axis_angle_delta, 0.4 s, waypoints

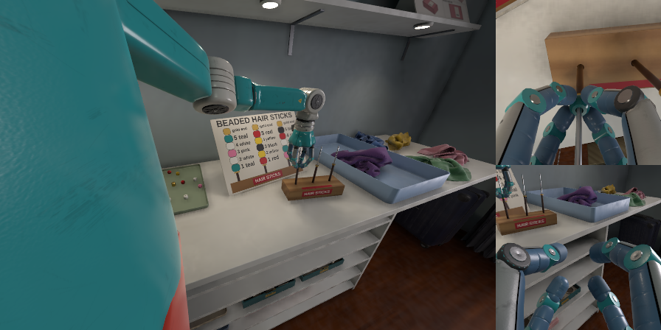R 320 -29 147, 85 53 -1, 38 -61 -70, 30, tips 0 -22 123, 22 0 123, 0 21 123, -22 0 123. L 555 428 133, 0 0 -100, 96 29 0, 13, tips 0 12 123, 11 0 123, 0 -14 123, -15 0 123. Base. Head 58 28. Camera 124 77 407, 47 75 -47, 85 -53 0

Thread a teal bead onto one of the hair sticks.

right position: 0.0 0.0 0.0; gripper: 2.9; thumb: 0.0 0.0 0.0; index: 0.0 0.0 0.0; middle: 0.0 0.0 0.0; ring: 0.0 0.0 0.0
left position: 0.1 0.1 0.5; gripper: 2.2; thumb: 0.0 0.5 0.0; index: 0.5 0.0 0.0; middle: 0.0 -0.5 0.0; ring: -0.5 0.0 0.0
base: 0.0 0.0 0.0
